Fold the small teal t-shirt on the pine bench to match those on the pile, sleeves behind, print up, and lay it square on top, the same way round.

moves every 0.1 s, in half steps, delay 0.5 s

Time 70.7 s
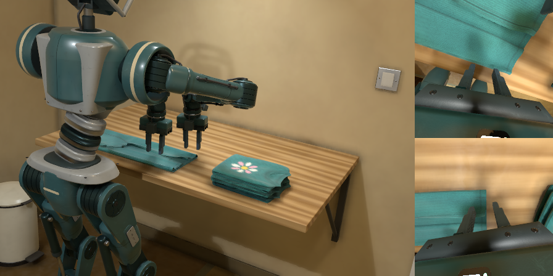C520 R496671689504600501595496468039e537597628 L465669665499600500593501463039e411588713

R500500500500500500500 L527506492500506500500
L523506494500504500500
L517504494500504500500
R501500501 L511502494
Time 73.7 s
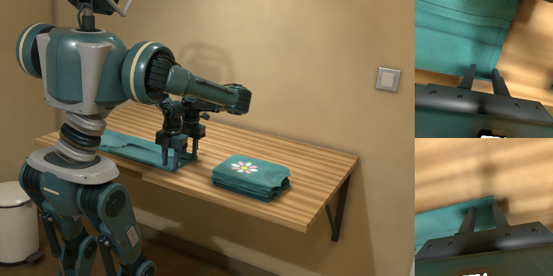C520 R493681692500600500588500452036e532603632 L479681661500600499588499452036e422596702

hold
hold
R501506499
hold
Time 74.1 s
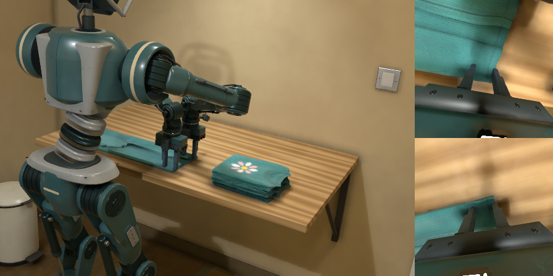C520 R493682692500600500588500452036e532604632 L479681661500600499588499452036e422597702

hold
R500504500500500500496 L500504500500500500496
R499506501 L499506501
R499506501497500500496 L497506503500500500494
R496504502 L494504503
R496506502500500500495 L494504503501500501495
R496506502 L494506503
R497506500500500500496 L494506503500500500496
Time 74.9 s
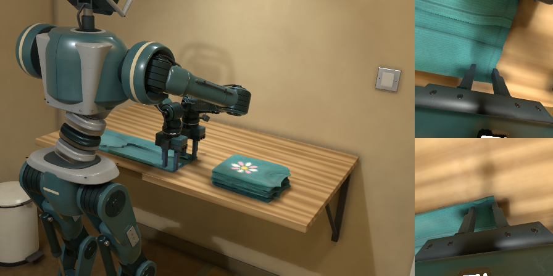C520 R493682692500600501588500452032e532604632 L479682661501600499588499452032e422597702

R496506502 L493506504
R496506502499500501495 L494506506499500501495
R494506503 L494506506
R496506502500500500496 L496506504501500501496
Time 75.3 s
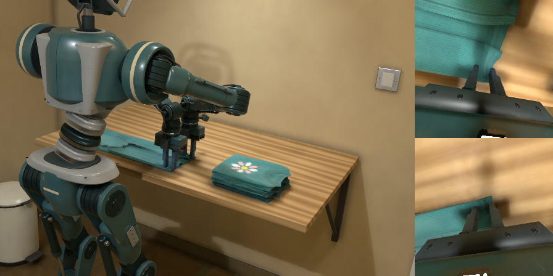C520 R493682693500600500588500452024e532604632 L479682661501600500588499452024e422597702

R496506502 L493506504
R496506502500500500497 L493506504500498500497
R494506503 L493506504499498501500
R494506503500500500497 L494506503500500503497
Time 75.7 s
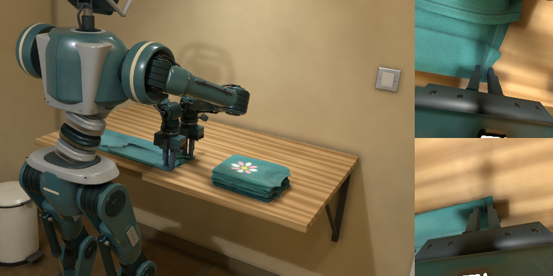C520 R492682693500600500588500452016e531604633 L478682662501600500587499452016e421597703

R496506502 L493506504
R496506502
hold
hold
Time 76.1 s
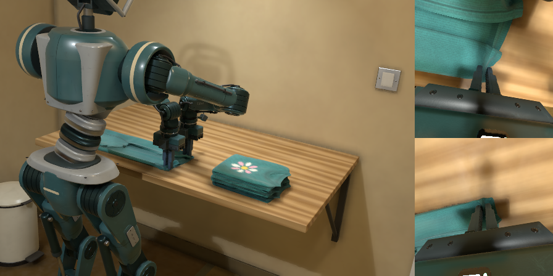C520 R491682694501600500588500452009e531605634 L477682662501600500588499452010e420597704

hold
hold
hold
hold
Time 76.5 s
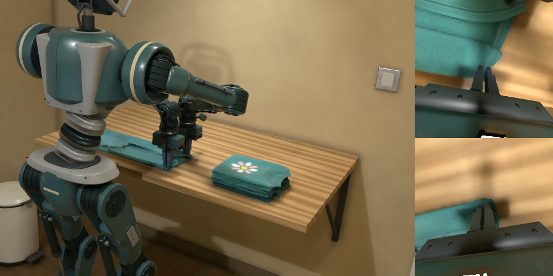C520 R490682694501600501588500452004e530605634 L476682663501600500588499452007e420596704

L497506503
hold
hold
hold
hold
hold
hold
hold
hold
hold
L497508503
hold
R500508500 L497506503
hold
R500506500
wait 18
L497508503
hold
L497506503
hold
hold
hold
hold
hold
hold
hold
hold
hold
hold
hold
R500500500 L496502502
R499492501499502501500 L496496502
R497484503 L494486503
R497474503 L494476503
R494466503 L494468503
R493462504499500501500 L493462504
R492462506497500500500 L489460506499500499500
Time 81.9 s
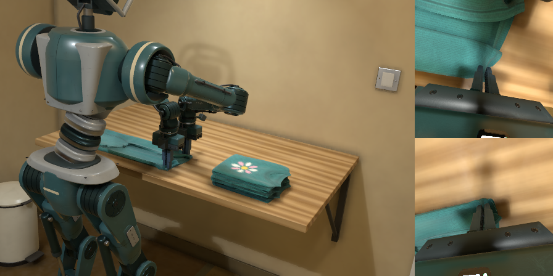C520 R490682694501600500588500452004e530605634 L476681663500600500588500452007e420596704

R487460507 L486460506
R483460509499500499500 L485462507499500499500
R482460510500500497500 L485460507499500499500
R482462510498500496500 L483462509499500499500
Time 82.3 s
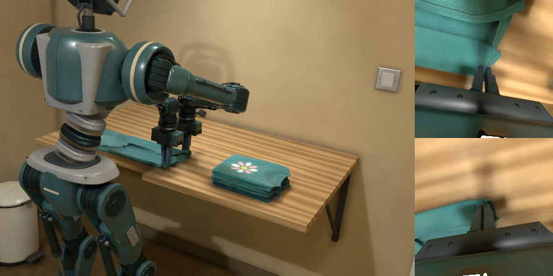C520 R489676695500600500588500452004e531602635 L475676664500600500588500452007e418592706

R482464510 L482464510499500499500
R480466512499500499500 L480466512498500496500
R478466512499498499500 L479468513
R476468513497500497500 L478470512499500499500
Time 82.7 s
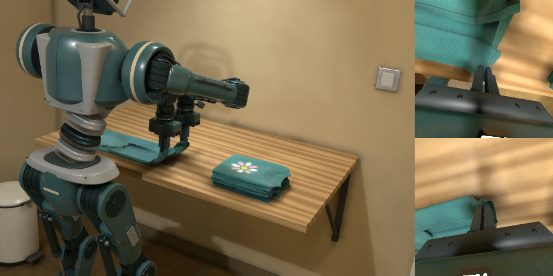C520 R487667696501600499587499452004e530598638 L472667665501600499588498452007e415587711

R475470515 L476470513499500499500
R475472515500500497500 L473472513497500497500
R472472515500500497500 L471472513
R471474516497500497500 L469474515499500499500
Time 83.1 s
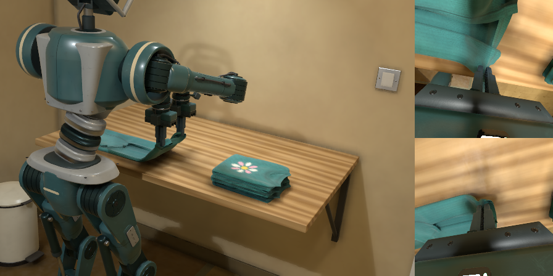C520 R483660699503600498588497452004e528595642 L468660667504600498588496452007e409582715

R471474519497500497500 L471476516499500499500
R473480516 L473480516499500499500
R476484513 L476484513499500499500
R483488509500500497500 L483488509
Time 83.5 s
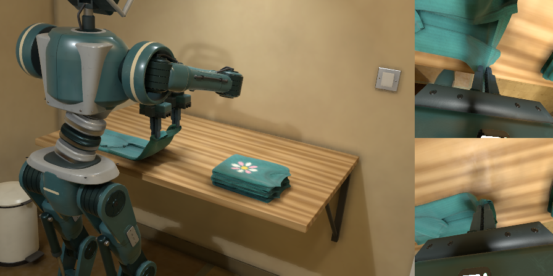C520 R477653701505600497588494452004e524593647 L462654670505600497588494452007e402578719

R487492507 L489492506
L493496504
hold
R500500500
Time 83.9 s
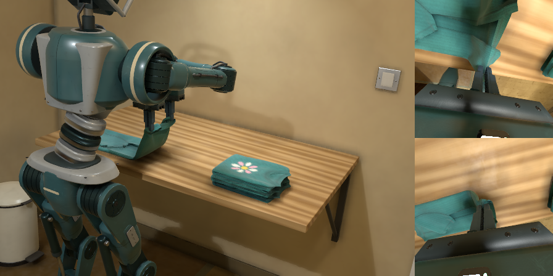C520 R471648705506600495587492452004e519590652 L456649674507600496587492452007e395576722

hold
hold
hold
hold
